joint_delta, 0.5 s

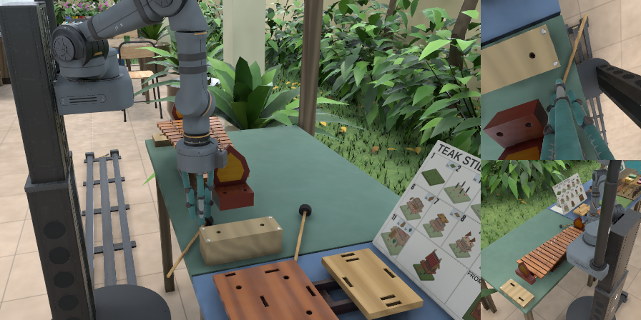R joints 99 -61 58 120 13 2 15, 278 -342 67, 1 0 -100, -92 -40 -1, 30. Torso joints 857. Base. Camera 84 -1299 614, 28 88 -38, 95 -30 0

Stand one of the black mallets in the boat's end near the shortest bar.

R494503559472518467502500 B500500500
